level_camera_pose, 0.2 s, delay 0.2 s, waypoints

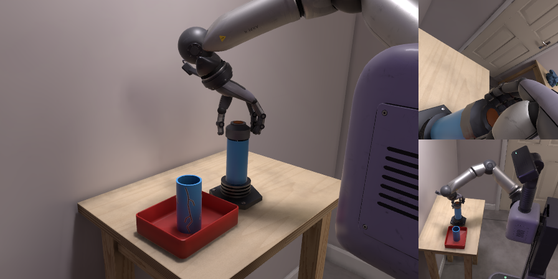R 65 216 738, 0 100 0, 96 0 27, 63, tips 13 2 105, 18 77 106, 4 77 106, -10 77 102. Base. Camera 380, 0 31 95, 100 -1 0
R516554434500600500596500527063t500500500i500500500m500500500r500500500 B500500500

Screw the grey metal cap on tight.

R516554434500600500525500597064 B501501500
